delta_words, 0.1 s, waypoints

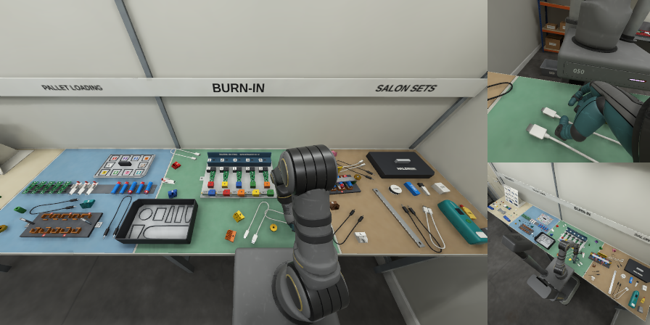R 224 663 264, 56 83 -4, -30 15 -94, 13, tips 14 21 90, 14 57 91, 5 37 62. Base. Head 0 48. Camera 699, 0 74 67, 100 0 0

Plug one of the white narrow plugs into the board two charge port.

R right 11 down 27 near 2 tipaway 2 open 1t500500500i500500501m500500500 B500500500 E498501
